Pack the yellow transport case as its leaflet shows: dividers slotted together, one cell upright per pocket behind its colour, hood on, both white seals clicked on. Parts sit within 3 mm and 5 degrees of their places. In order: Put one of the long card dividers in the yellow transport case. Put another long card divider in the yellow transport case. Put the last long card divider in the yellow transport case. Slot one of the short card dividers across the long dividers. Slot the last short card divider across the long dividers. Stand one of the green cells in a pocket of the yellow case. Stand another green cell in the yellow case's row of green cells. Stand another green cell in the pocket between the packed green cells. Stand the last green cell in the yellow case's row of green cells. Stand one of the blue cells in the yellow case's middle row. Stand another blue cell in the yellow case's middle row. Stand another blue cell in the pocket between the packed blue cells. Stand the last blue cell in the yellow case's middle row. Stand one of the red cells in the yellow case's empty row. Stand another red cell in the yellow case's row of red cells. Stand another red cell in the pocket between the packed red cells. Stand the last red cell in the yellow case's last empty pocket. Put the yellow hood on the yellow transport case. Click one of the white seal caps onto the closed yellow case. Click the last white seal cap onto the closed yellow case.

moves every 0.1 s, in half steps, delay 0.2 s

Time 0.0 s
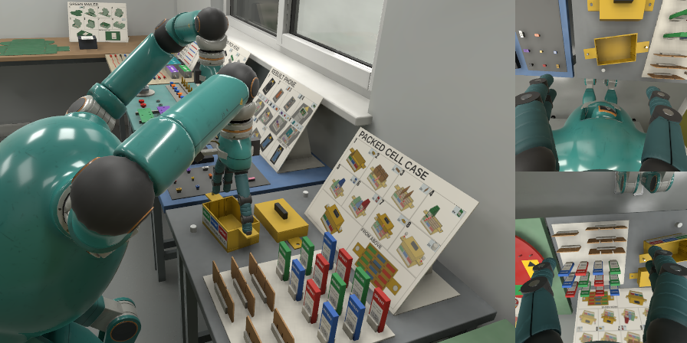C527 R494607427500600500463500593126t500425646i512574647m488574647e460563362 L477595504501600500537500407126t500575645i512426647m488426647e442556568

hold
R500494500e507502498 L500494500e506504500
R498482499e516500495 L498482499e516506501
R498468499501500498500e514486494 L498466499501500498500e521498500
R500454500e507468496 L498454499e518486495
R498444499e499456502 L498444499e513478491
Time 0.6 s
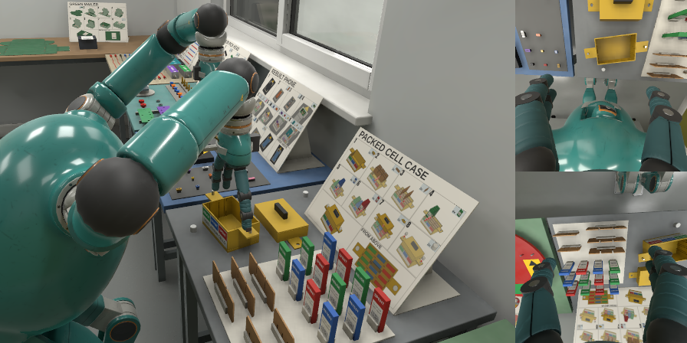C527 R494603427501600500463500593126t500425646i512574647m488574647e462562361 L476591503501600500537499407126t500575645i512426647m488426647e445556568

R498450499e493454502 L498450499e509474492
R498458499e492454500 L500458500e504472495
R500458500e489450501 L500460500502500499500e502468494
R500458500501500498500e487448500 L498458499e500468494
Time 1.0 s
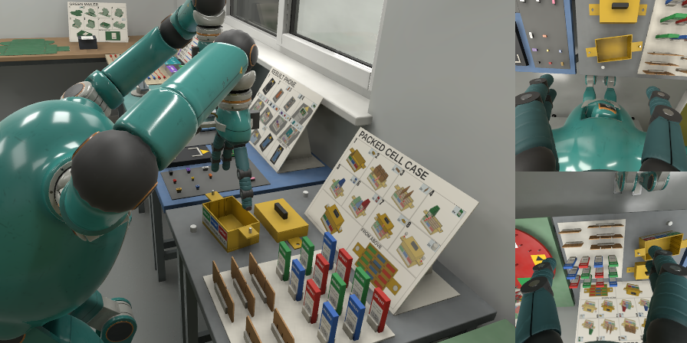C527 R493592426501600500463500593126t500425646i512574647m488574647e461552361 L476580503502600500537499407126t500575645i512426647m488426647e446551566

R500460500e485444502 L498458499e497468495
R500462500500500500500e484440504 L502462501e497468495
R502470501e484438504 L504472501499500502500e497474497
R504484501499500502500e488450505 L506486502e498486499
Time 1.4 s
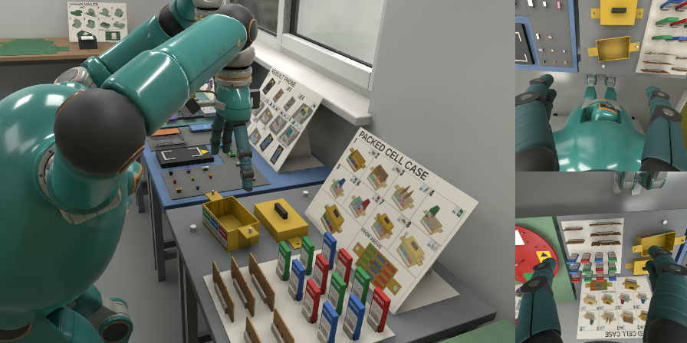C527 R493583426502600500463501593126t500425646i512574647m488574647e459543361 L476571503502600501537500407126t500575645i512426647m488426647e446545565

R505500504e498478506 L506502502499500502500e504504501
R504504501499500502500
hold
R498494499
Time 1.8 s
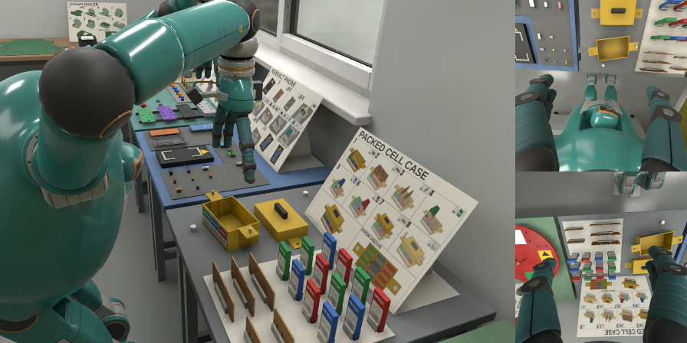C527 R494582427500600499463501593126t500425646i512574647m488574647e457533363 L477570504500600500537500407126t500575645i512426647m488426647e447543565

hold
B499499500
B495493500
B489485500
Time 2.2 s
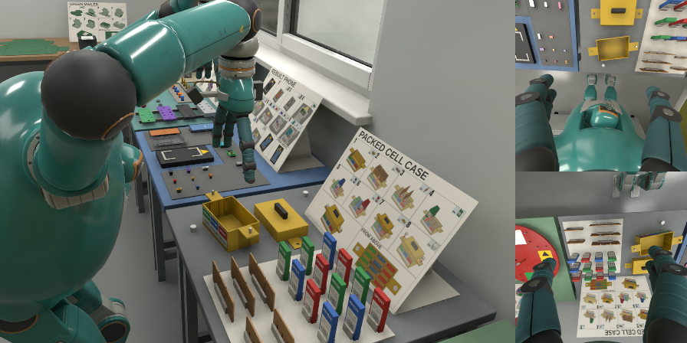C527 R494581427500600499463501593126t500425646i512574647m488574647e457533363 L477569504501600500537500407126t500575645i512426647m488426647e446543565

L498498493500500500500 B485478500
B483476500
B485479501
B490486501
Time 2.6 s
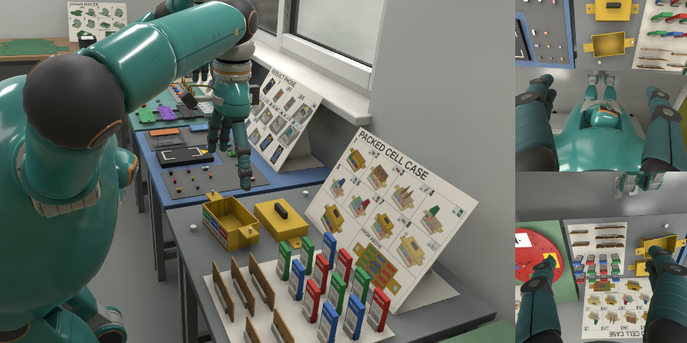C527 R492581418500600499463501593126t500425646i512574647m488574647e455533356 L475569495501600500537500407126t500575645i512426647m488426647e445543558

hold
hold
hold
hold
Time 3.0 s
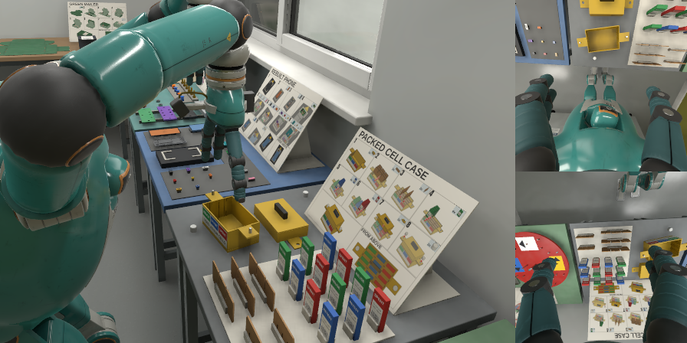C527 R490581412500600500463500593126t500425646i512574647m488574647e454534348 L473569489501600500537500407126t500575645i512426647m488426647e443543550

hold
hold
hold
hold
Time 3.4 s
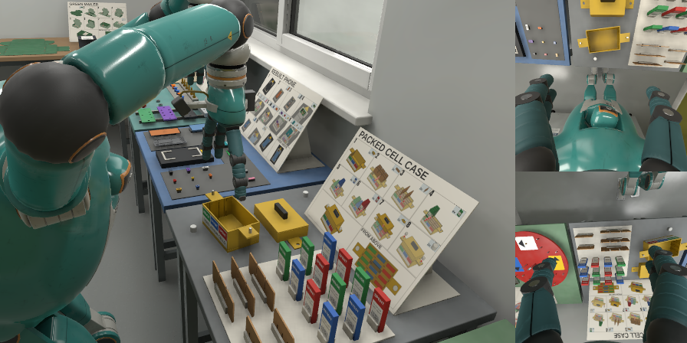C527 R490581412500600499463501593126t500425646i512574647m488574647e454533349 L473569489501600500537500407126t500575645i512426647m488426647e443543551

hold
R501500498500502500500
R504502495502508501500
R509504490504514499500
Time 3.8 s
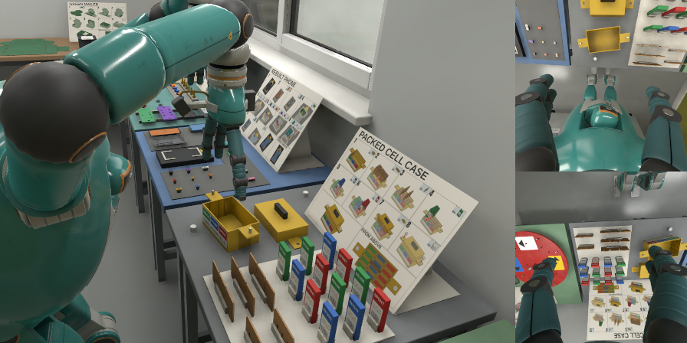C527 R490581412500600499464501593126t500425646i512574647m488574647e454533349 L473569490501600500537500407126t500575645i512426647m488426647e443543551

R514506488506518500500e501516484
R517510484506524500500e499518483
R520514483508530500500e502526480
R520520483510534501500e507534477
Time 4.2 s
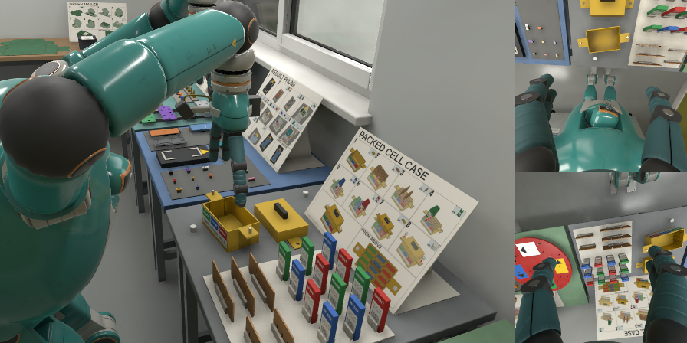C527 R493582410500600503474497597126t500425646i512574647m488574647e454536346 L473569490501600500537500407126t500575645i512426647m488426647e443543551

R524522484511538504500e510538476
R525528487511542505500e515542477
R528534492510544507500e521548479
R528538498512544510500e524550484
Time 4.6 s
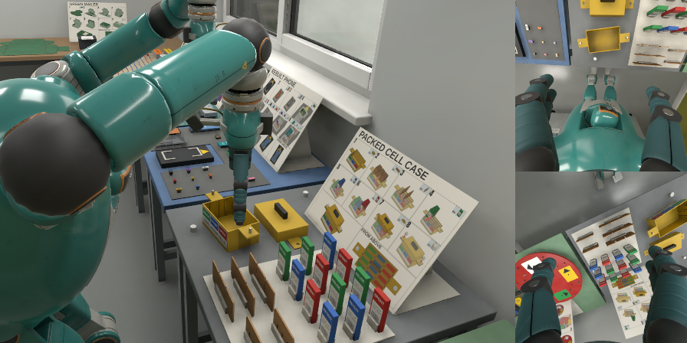C527 R497587407500599511501489599126t500425646i512574647m488574647e455543341 L473569490501600500537500407126t500575645i512426647m488426647e443543551

R527544506511544512500e530552490
R526546518509544513500e539552497
R523548528506542514500e543550503
R520550537504540516500e548546513
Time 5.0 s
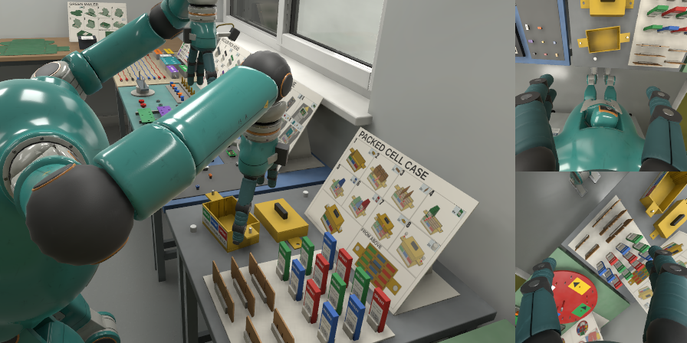C527 R504597408497598520539482590126t500425646i512574647m488574647e463557338 L473569490501600500537500407126t500575645i512426647m488426647e443543551

R516550545502536515500e550544520
R513548554498534514500e553538527
R509546559494532513500e555528538
R504542562493530510500e556520542
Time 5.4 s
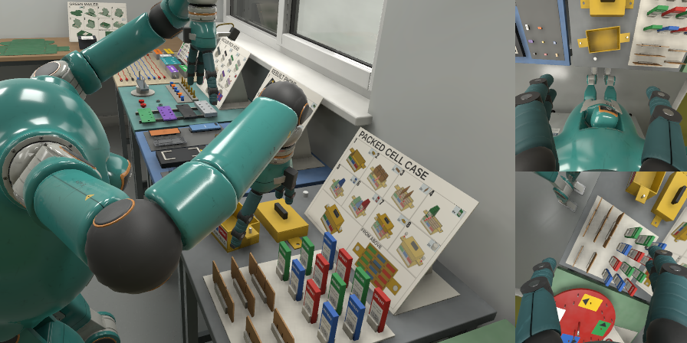C527 R507606417492597523562486577126t500425646i512574647m488574647e472565340 L473569490501600500537500407126t500575645i512426647m488426647e443543551

R500538563491528508500e550514547
R496534560488526505500e546506548
R495530557487524502500e542494553
R494526553487522500500e537490551
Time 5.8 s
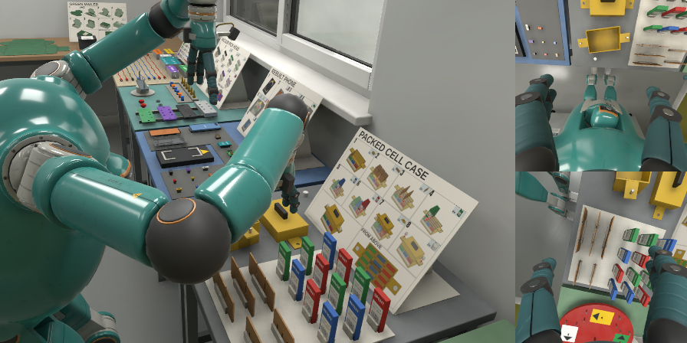C527 R508615430490598519578496562126t500425646i512574647m488574647e484570350 L473569490501600500537500407126t500575645i512426647m488426647e443543551

R494522546486520498500e532488547
R494522540487518496500e528486551
R496514534488516492500e521480542
R496512528490514493500e516482536
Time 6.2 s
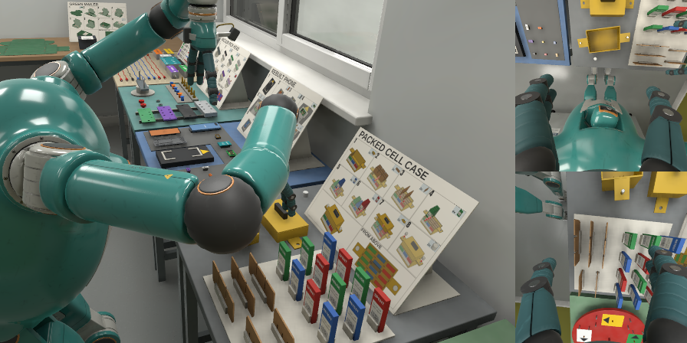C527 R507621441492599510587502549126t500425646i512574647m488574647e492568361 L473569490501600500537500407126t500575645i512426647m488426647e443543551

R497510522491512495500e513482533
R499508516494510494500e508482528
R498506512495506494500
R498502508497504497500
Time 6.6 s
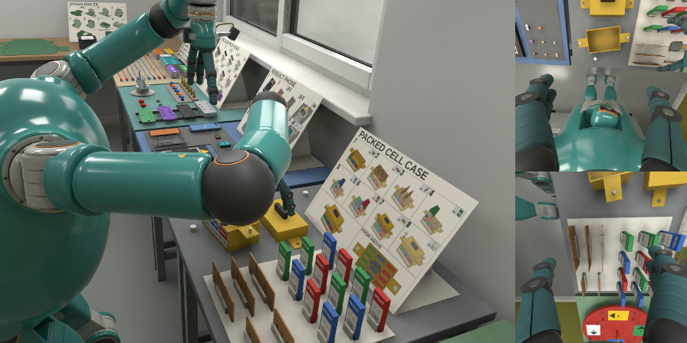C527 R506624446498600502592501539126t500425646i512574647m488574647e496564370 L473569490501600500537500407126t500575645i512426647m488426647e443543551

hold
hold
hold
R500490500t500507500i500493500m500493500 L493500517e485492516
R500480500t500512500i500488500m500488500 L486500533e467484534
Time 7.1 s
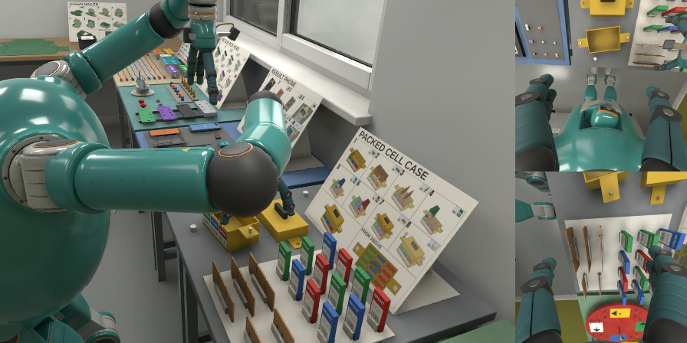C527 R506624448500600500593500537126t500425646i512574647m488574647e498563373 L473569490501600500537500407126t500575645i512426647m488426647e443543551

R500472500t500511500i500489500m500489500 L478500550e451476544
R500470500t500509499i500490499m500490499 L475500561e439474550
R500460500t500507500i500489500m500489500 L474500565e434478551
R500450500t500506500i500489500m500489500 L472498563e431480548
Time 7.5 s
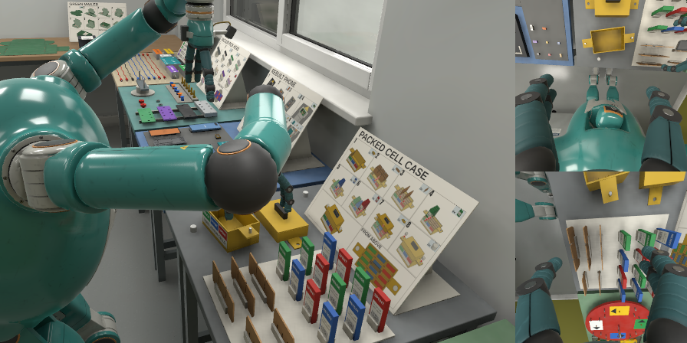C527 R506621448500600500593500537110t500436646i512563647m488563647e497562373 L471569496501600500537500407126t500575645i512426647m488426647e436540557

R498448499t500506500i500488500m500488500 L472500565e431480540
R498446499t500507500i500489500m500489500 L474500565e435492541
R500442500t500507500i500489500m500489500 L474500565e447506538
R499442502t500508500i500488500m500488500 L474500565e451514537
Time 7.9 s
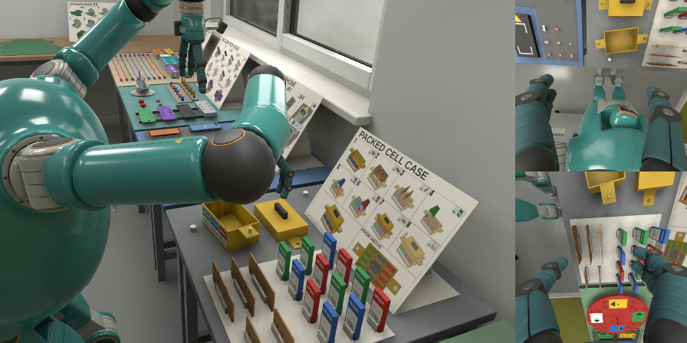C527 R506611448500600500593500537089t500444646i512550647m488550647e496558373 L465569511501600500537500407126t500575645i512426647m488426647e421535567

R500450500t500508500i500488500m500488500 L474500565
R500456500t500509500i500488500m500488500 L472498565500500500500
R500468500t500509500i500488500m500488500 L472502563
R500482500t500509500i500495500m500495500 L474500563
